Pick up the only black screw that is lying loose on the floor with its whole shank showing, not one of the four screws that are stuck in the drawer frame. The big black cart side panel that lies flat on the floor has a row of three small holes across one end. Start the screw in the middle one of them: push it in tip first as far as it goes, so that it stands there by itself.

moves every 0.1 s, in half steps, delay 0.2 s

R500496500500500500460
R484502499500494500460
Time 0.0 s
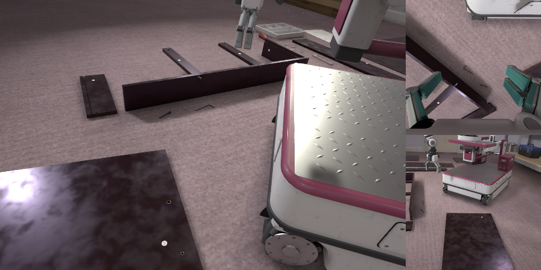C537 R538558450500600499473500404120e521411467

R458508498500484500460
R434516498500474500460
R418524499500468500460
R412530498500464500475
R412532498502462500500
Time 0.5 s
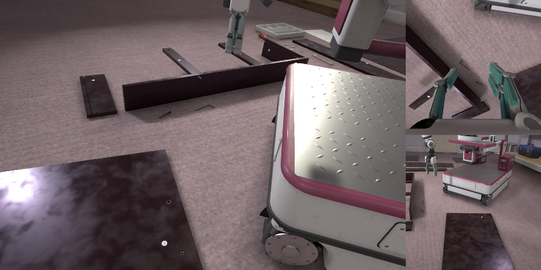C537 R528561450501600499487499401064e513413464

R418534499502462502500
R424538497500462502500
R430542498500462500500
R438542499502464500500
R442546499502464502500
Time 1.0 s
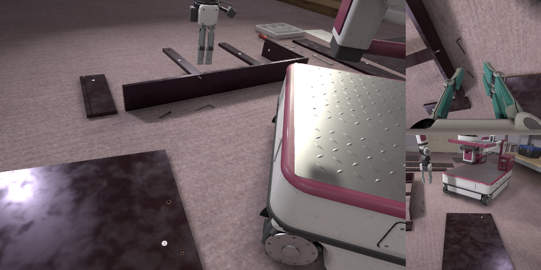C537 R505572449500600499523499403042e495421453

R448548499500464502500
R452552500500462500500
R460554500502462500500
R464556499502464502500
R468560499500462502500
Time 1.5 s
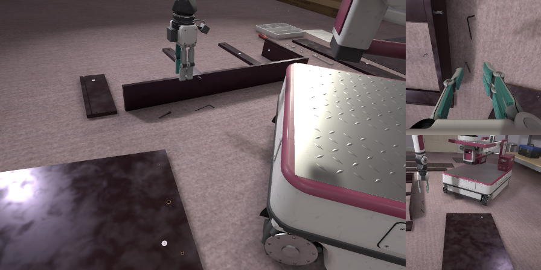C537 R491586449501600500555499416042e487435446

R476558500500468500500
R484552501500476500500
R488544501502486502500
R492534501
R496520500
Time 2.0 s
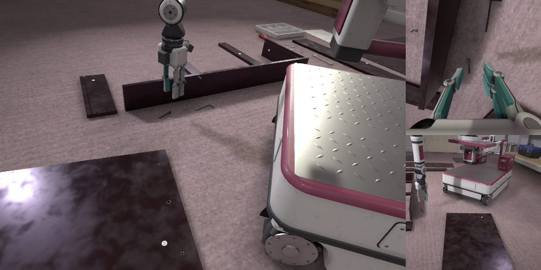C537 R484602449501600500577499436042e486451444

R500506500500500500500
R500498500
hold
hold
hold
hold
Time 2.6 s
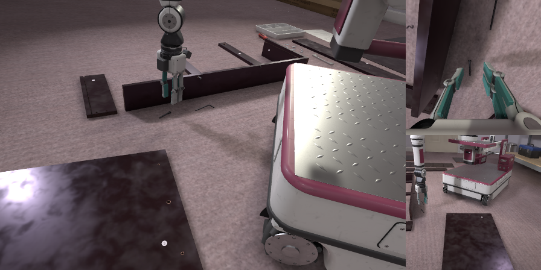C537 R483607449500600500577500436042e487457443

R500494500
hold
R500494500
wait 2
R498512504500500500479
R493530507
R493546507
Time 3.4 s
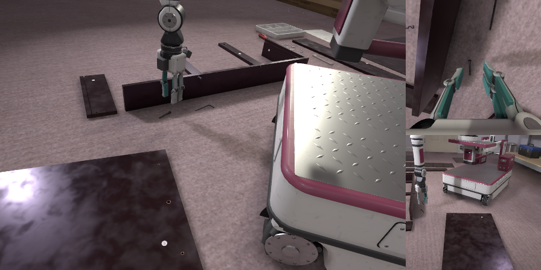C537 R483606449500600500577500436042e487457443

R491550507
R494544503
R498532502
R500520500
R500514500
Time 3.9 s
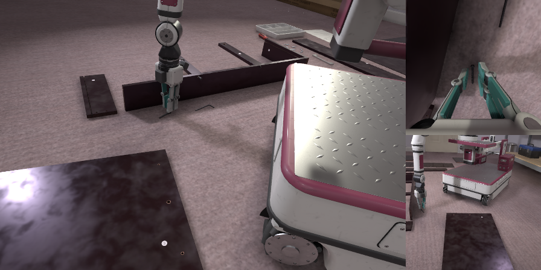C537 R481619451501600500577500436021e493471443

R500508500500500502500
R500502500
hold
hold
R500498502
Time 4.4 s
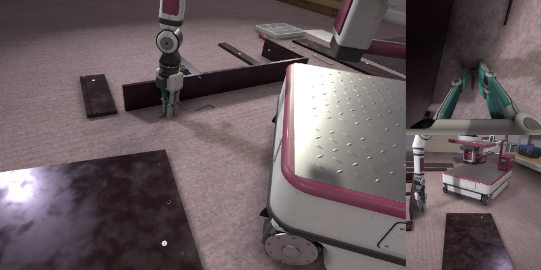C537 R481623451500600500577500437021e494474443

R500498504
hold
R500498502
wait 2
R500498500500500500487
hold
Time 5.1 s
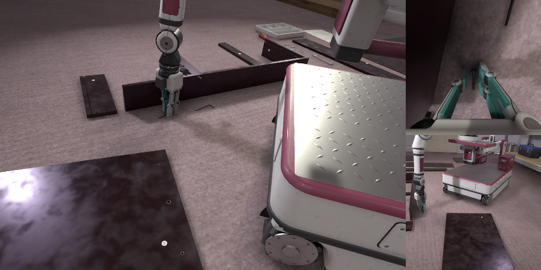C537 R481623452500600500577500436021e495474444

hold
hold
R502498500500500500497
R502498500500500500497
R502496498500500500497
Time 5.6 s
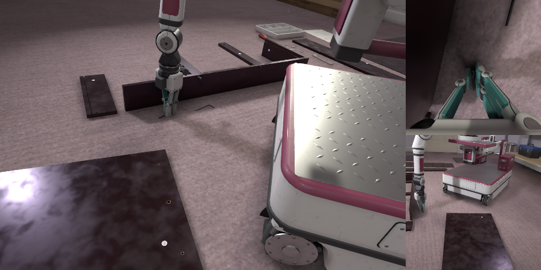C537 R481623452500600500577500436009e495475444

hold
hold
hold
R501468494498498498500
R501436484496500496500
R503410466495518488500
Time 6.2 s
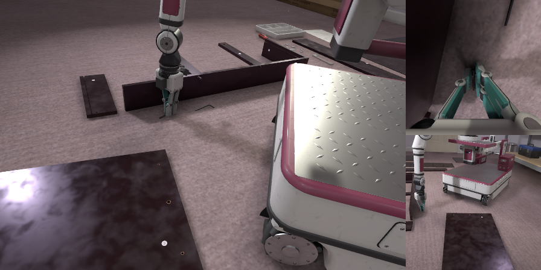C537 R482622451500600499577499437009e494472444

R507400444492540477500
R508406426490552471500
R512420413491558469500
R515436399493558467500
R516446391493558467500
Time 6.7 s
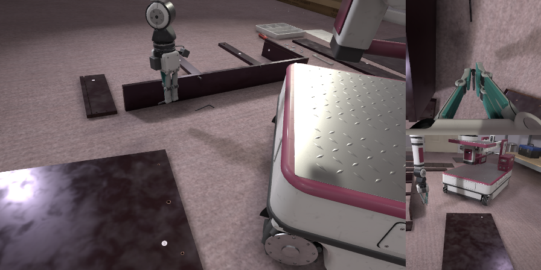C537 R483602440513599493559486420009e485453442

R514456383493556469500
R515464379493554467500
R517476375493552467500
R517484375493552469500
R515492377493552469500
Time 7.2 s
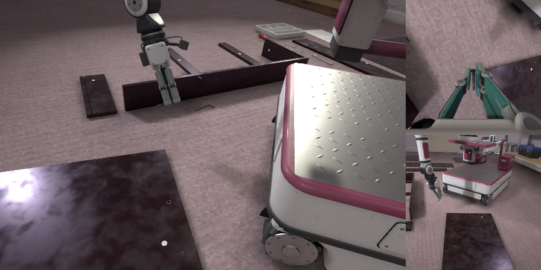C537 R487588411533591475504472404009e476445432

R515500377493550467500
R515508377495552467500
R513514379495552469500
R512522385495554469500
R514532385495556467500
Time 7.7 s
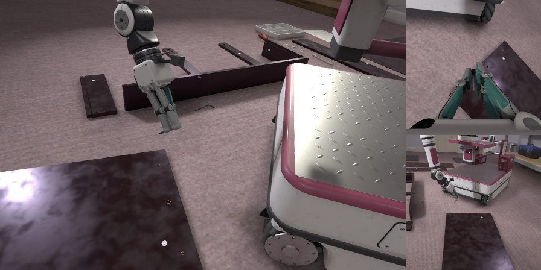C537 R491588377541578452451475417009e473454423

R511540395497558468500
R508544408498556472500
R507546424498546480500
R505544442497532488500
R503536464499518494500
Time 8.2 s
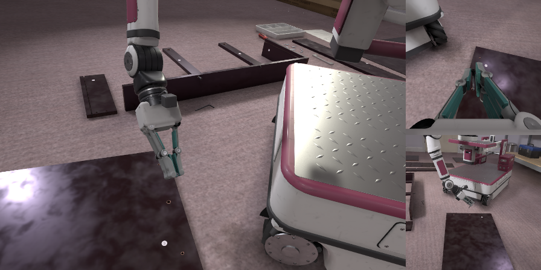C537 R494597348532565431412495453009e478475419

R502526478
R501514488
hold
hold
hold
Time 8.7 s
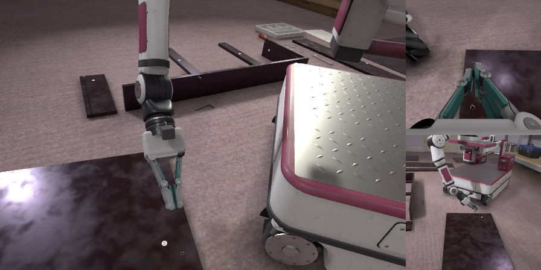C537 R495606338526562426405501468005e484487416

hold
R495500510
R488504517
R486508523
R488510525
R490510521
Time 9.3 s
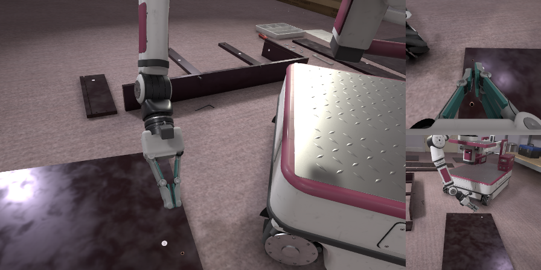C537 R494607340526562426405500468006e484487417

R492510517
R497510510
R499510506
R500508504
R500506504
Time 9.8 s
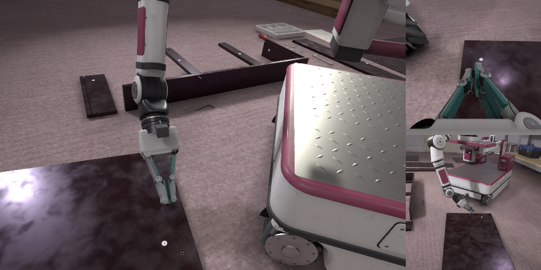C537 R492611345526562426405500467006e485489416

R500504502e497502490
R500502502e495500488
Re497500492
hold
hold
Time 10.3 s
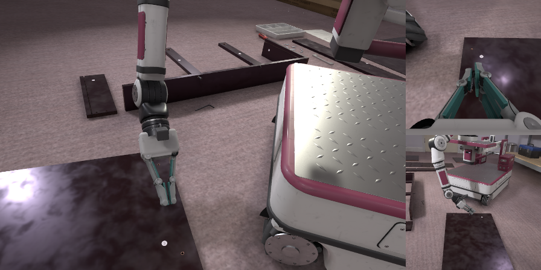C537 R492613346526562426405500468006e485490414

R501498506
R501496510
R501494516
R500492522
R498494526502500502500
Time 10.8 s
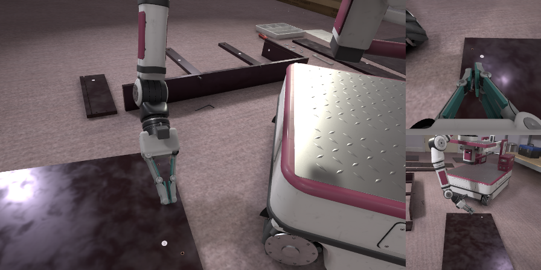C537 R492613346526561425405500467006e485490415

R498496526
R498496522
R497498516
R497500510
R499500508
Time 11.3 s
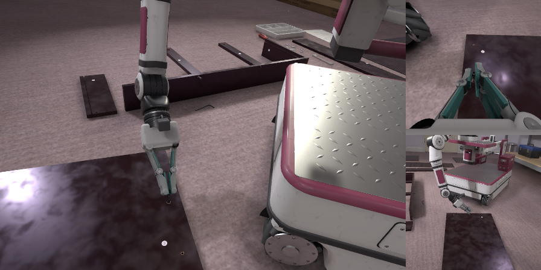C537 R491612352525562425405499468007e486489418

hold
hold
R502500500
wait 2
R504500496
R505500494
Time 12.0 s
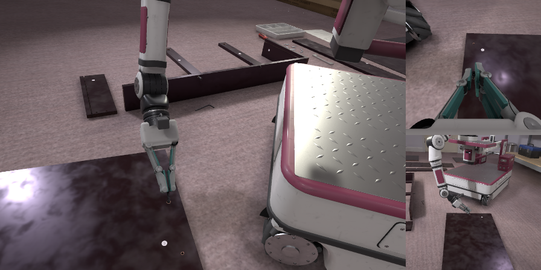C537 R491612354525562425405499468006e486489419

R507502495
R507502495
hold
hold
hold
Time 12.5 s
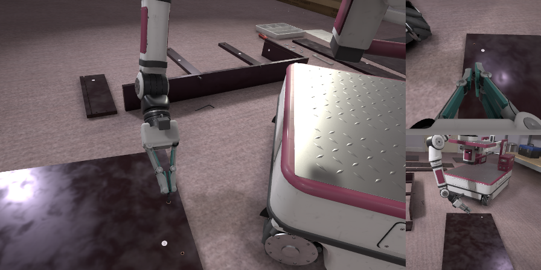C537 R491612353525562425405499468007e486489419

R506500497
R507500495
hold
R504498498
R504496498
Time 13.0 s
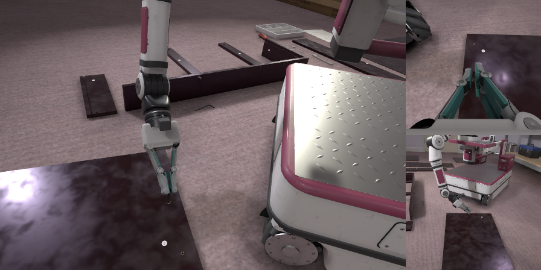C537 R492612352525562426405499468007e486489419

hold
hold
R502496500
hold
R502498502
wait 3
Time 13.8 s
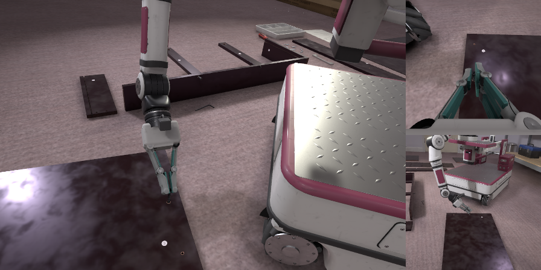C537 R492612353525562426405499468007e486489419

R500496500500500500500
hold
hold
hold
R502496500500500500540
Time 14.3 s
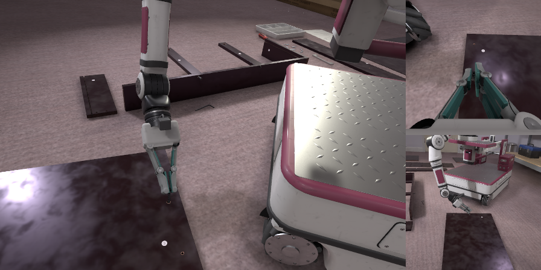C537 R491612353524562425405499468007e486489419

R502496500500500500540
R500498500500500500540
R498498500500500500529
hold
R500496500
R500492502
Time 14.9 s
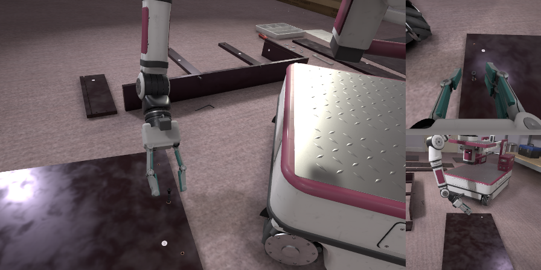C537 R492612353524562425405499468051e486489419

R497484510500498498500
R494470522
R491454531
R489444537
R487440537
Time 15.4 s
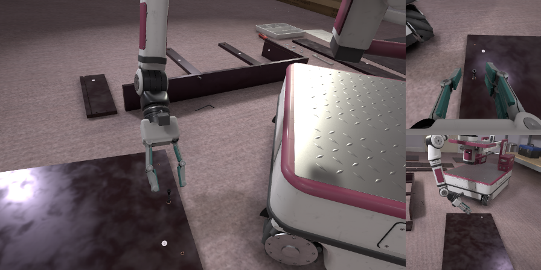C537 R491609355526562426406500467051e485486420

R487440533
R489446529
R494460520500500500500
R497478510
hold
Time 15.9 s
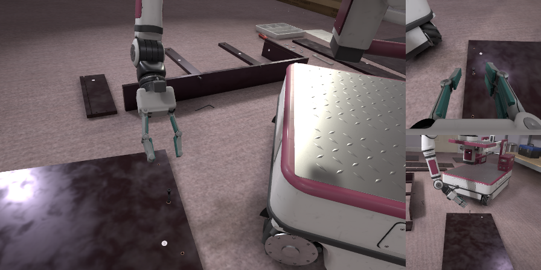C537 R488595364525562426406499467051e482471429

hold
hold
hold
hold
hold
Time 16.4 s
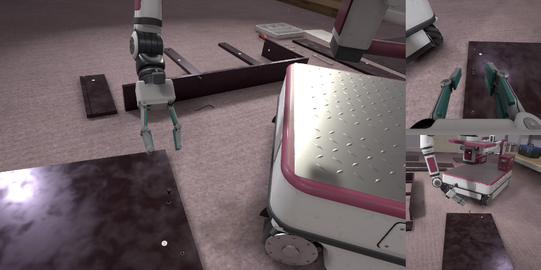C537 R487592366525562426406499467051e481468430

hold
hold
hold
hold
hold
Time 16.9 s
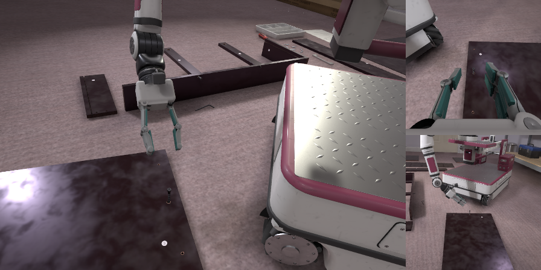C537 R487592366525562426406499467051e481468430

hold
hold
hold
hold
hold
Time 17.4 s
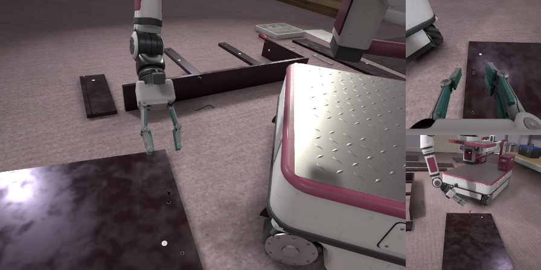C537 R487592366525562426406499467051e481469430

hold
hold
hold
hold
hold
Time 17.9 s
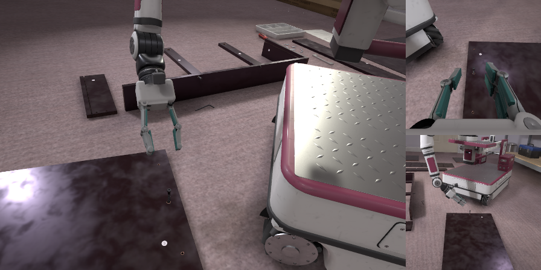C537 R487592366525562426406499467051e481468430

hold
hold
hold
hold
hold
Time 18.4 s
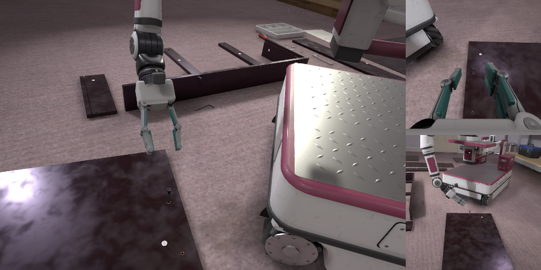C537 R487592366525562426406499467051e481468430

hold
hold
hold
hold
hold
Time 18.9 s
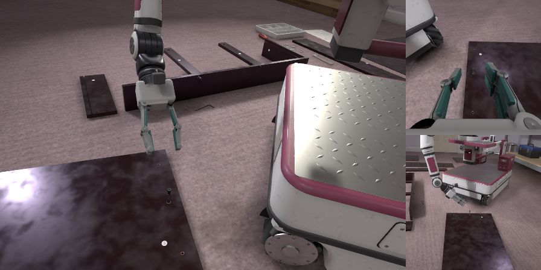C537 R487592366525562426406499467051e481468430

hold
hold
hold
hold
hold
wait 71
done
